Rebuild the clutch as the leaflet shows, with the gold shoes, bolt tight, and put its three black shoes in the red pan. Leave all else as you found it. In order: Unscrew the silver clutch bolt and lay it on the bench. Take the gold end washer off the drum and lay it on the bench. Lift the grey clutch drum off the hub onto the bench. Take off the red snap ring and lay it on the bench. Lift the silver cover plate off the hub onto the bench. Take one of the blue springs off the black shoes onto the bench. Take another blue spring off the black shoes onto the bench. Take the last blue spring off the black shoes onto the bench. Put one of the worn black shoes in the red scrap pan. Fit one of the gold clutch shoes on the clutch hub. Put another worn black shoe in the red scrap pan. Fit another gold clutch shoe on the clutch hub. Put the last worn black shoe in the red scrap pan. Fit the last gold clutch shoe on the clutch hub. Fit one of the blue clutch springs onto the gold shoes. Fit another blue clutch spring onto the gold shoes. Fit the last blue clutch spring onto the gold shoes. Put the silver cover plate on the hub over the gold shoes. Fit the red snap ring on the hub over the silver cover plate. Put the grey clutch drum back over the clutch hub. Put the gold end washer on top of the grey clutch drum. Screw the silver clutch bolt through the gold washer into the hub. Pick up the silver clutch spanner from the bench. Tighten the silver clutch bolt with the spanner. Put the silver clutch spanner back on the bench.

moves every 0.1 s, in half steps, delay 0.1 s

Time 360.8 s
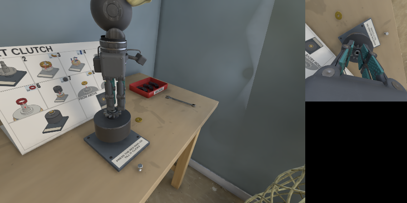C530 R478560341501600500511500401024e567424361

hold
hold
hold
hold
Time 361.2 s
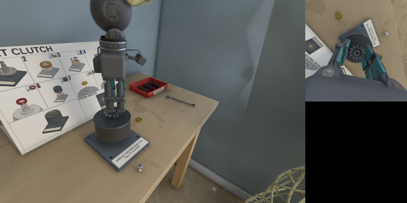C530 R478560341501600500511500401044e567424361

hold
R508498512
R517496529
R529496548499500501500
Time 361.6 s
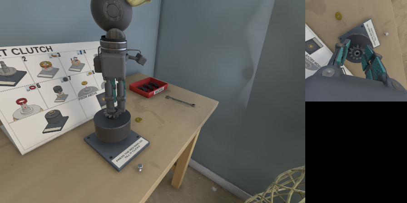C530 R478560341501600500511500401044e567423361

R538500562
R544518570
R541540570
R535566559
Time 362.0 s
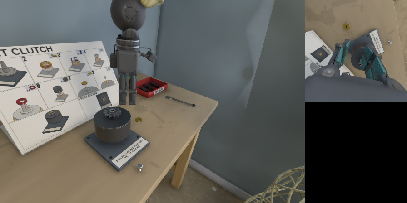C530 R486561355500600500511500401044e571420370

R527584547
R523586534
R518572528501500501500
R514552521
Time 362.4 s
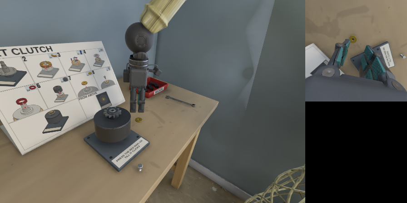C530 R492576365500600499511499401044e567426376

R509532511
R504514504
hold
hold
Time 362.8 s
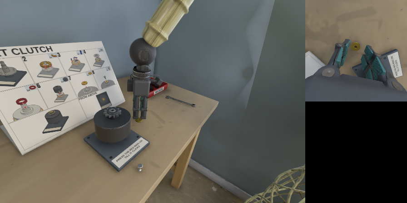C530 R494586369500600500511500401044e564430377

hold
hold
R500512500
R499522501
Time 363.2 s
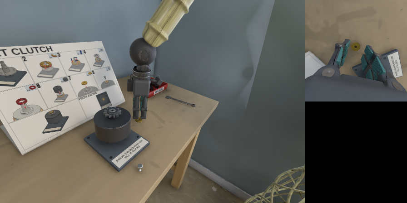C530 R494586369500600500511500401044e564430377

R499528501
R500530500
R501524499
R501514499500500500480
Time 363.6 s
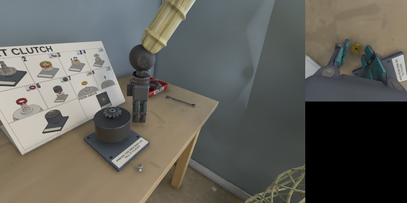C530 R494592369500600500511500401044e561434377

R501506499
hold
hold
R500498500
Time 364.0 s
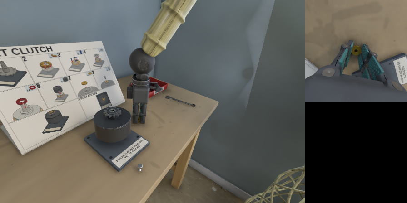C530 R494593369500600500511500401025e560435377

R500484500
R500468500
R498452496
R494442489e526468505
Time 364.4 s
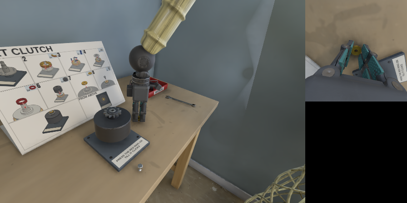C530 R494590369500600500511500401025e562433377

R488434481e525466499
R483430471
R476418459
R468410446
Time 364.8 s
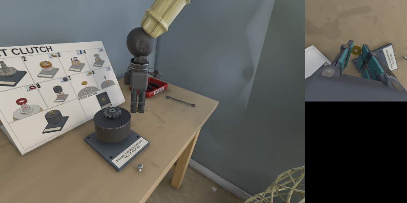C530 R492577365500600500511500401025e567426376

R460422437
R453444427
R450476424
R453496424
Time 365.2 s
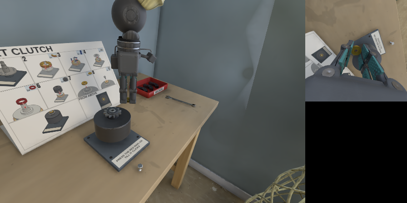C530 R483560352500600500511500401025e570421368

R464504442
R477504463
R491500483
R498500496
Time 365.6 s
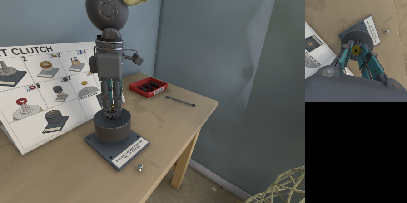C530 R475560340500600500511500401025e565425359

hold
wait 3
R501500501
hold
hold
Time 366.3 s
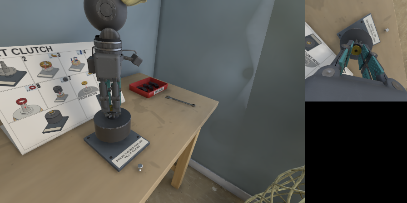C530 R475560339500600500511500401025e565425359

hold
R503502500
R503506500
R501508499
R499510499
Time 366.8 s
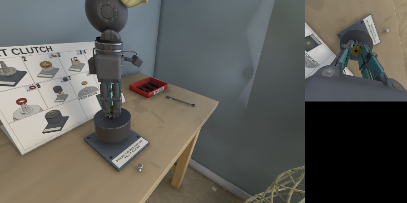C530 R475561339500600500511500401025e565425359

R500508500
hold
R500498500
hold
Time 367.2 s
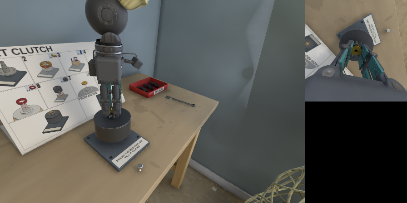C530 R475562339500600500511500401025e565426359

hold
R501500499
hold
hold
hold
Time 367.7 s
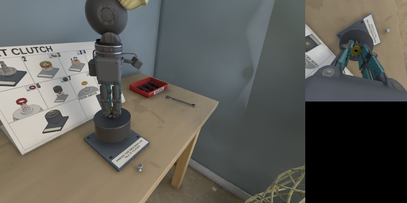C530 R475562339500600500511500401025e565426359

hold
hold
hold
R500500500500500500518
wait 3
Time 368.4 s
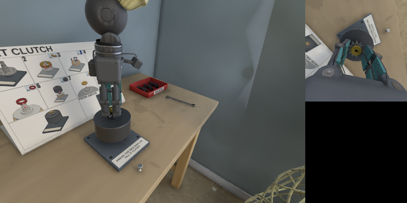C530 R475562339500600500511500401043e565426359

R501492499
R501476499
R507468495500494500482
R516472485500480500500
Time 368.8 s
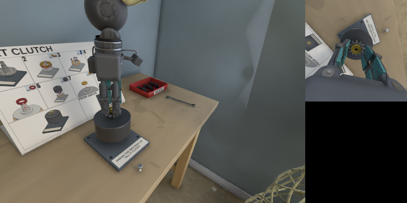C530 R475560339500600500511500401043e565425359

R522482476500462500500
R523492472500438500500
R524502473501422499500
R527506473500416500500
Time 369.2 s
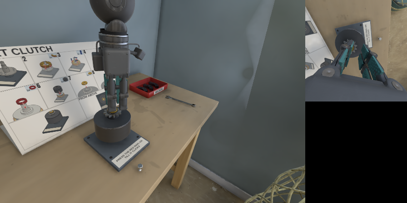C530 R480556334500600500546500411025e568422362

R527508471499416499500
R528510469499416499500
R528514469500418500500
R532522465500418500500e490520534
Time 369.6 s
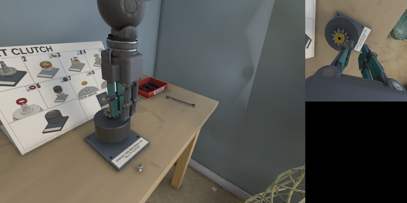C530 R486558328500600500590500456025e568424370

R535528462500418500500e486526533
R534538463499420499500
R532546465499420499500
R531552466500420500500
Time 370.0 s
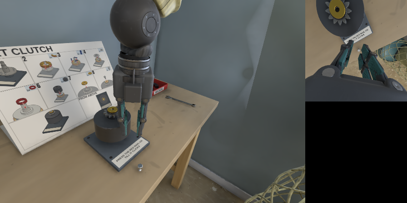C530 R492564321500600500600500508025e565429377

R530552468500418500500
R531556466500418500500
R528552469499424499500
R523540475499440499500
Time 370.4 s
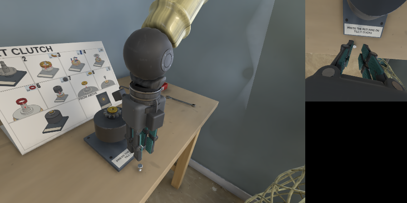C530 R499577313500600500572500569025e560437379

R515526484500460500500e486526509
R508512491500482500500e493514507
hold
hold
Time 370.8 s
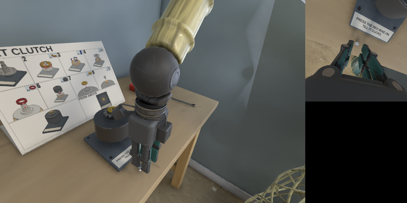C530 R502582310500600500553500585025e556443380

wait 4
R499510499
R500522497
R500530497
R501530499
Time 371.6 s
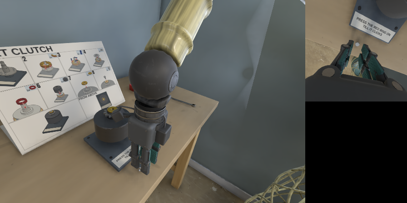C530 R502584310500600500553500585025e555444379

R501522499
R500514500499500501484
hold
R501502501
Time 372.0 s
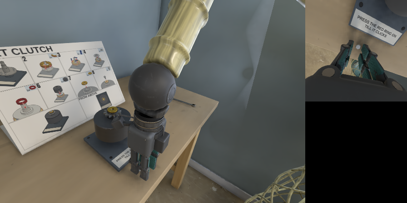C530 R502589310500600500553500585025e554447377

hold
R501498499
R501484499
R500466500
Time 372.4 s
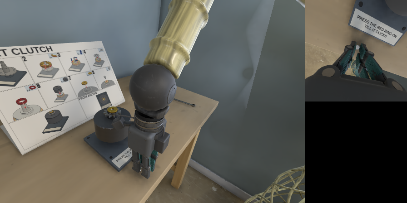C530 R502589310500600500553501585012e554447378

R495450506
R488442513
R477436525
R466430537e522484544
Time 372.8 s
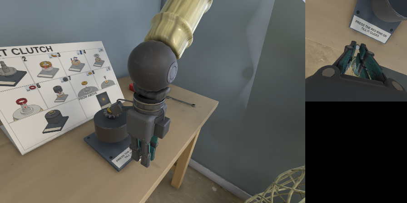C530 R500578312500600499553501585012e557442381

R457422550501500499500e523486551
R450416557e526488551
R447422557e523492546
R449438556
